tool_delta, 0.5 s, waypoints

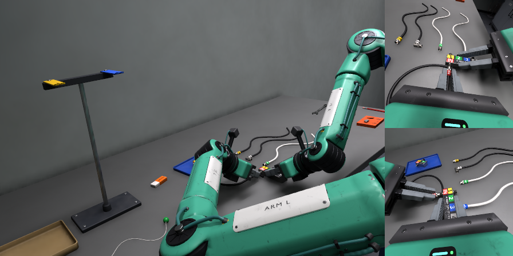R 218 475 866, -50 53 68, 81 0 59, 27. L 157 477 866, 66 58 49, 60 0 -80, 10. Camera 1351, -3 33 94, 100 9 0

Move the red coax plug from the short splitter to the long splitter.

R500493499506500498473 L505501508500501500490
